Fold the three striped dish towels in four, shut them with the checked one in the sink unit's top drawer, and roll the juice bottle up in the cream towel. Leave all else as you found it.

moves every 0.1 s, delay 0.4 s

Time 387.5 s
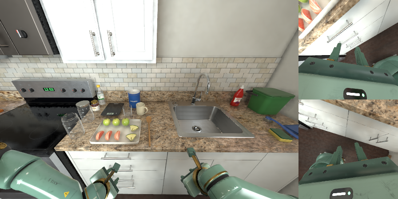C528 R539628309493586550588481544040e610594259 L454639315501573568566551445043e390566289 E500528

L492515512510508510500e500516491
L491515513510506511500e502517491
L491515515511505511500e504517492
L491515516511505510500e505517494
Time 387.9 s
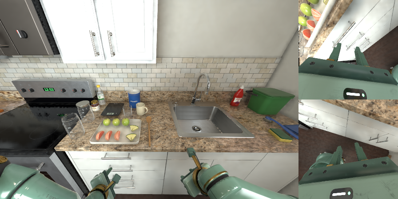C528 R539628309493586550588481544040e610594259 L450646320500560580546571447043e389574284 E500528

L492515517511505510500e508515497
L492515517510504510500e509515497
L492515517510504510500e509515496
L491515516510505511500
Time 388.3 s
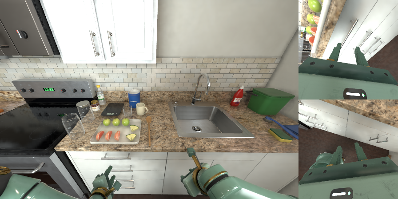C528 R539628309493586550588481544040e610594259 L446653326499547588529585456043e389582281 E500528

L491515516511505511500
L493514516510505510500
L496508509506503506500e508510497
hold
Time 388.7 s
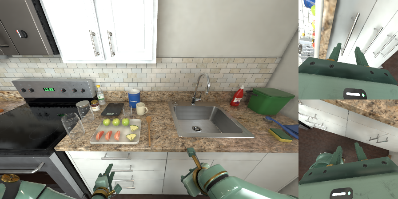C528 R539628309493586550588481544040e610594259 L443659333499534594515593467043e393588279 E500528

L499500499
hold
L501500503500500500497
L502501512
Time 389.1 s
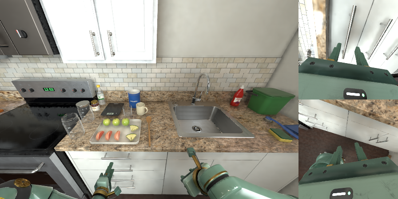C528 R539628309493586550588481544040e610594259 L440664339501520598499598480043e398594278 E500528

L504503522
L504503527
L504503526499500500489
L503503523
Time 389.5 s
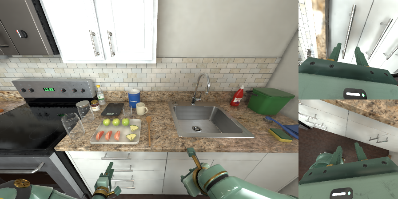C528 R539628309493586550588481544040e610594259 L440664340501521598500598479043e398594278 E500528

L502503520500500500494
L501502516
L500502513499500500491
L500501509
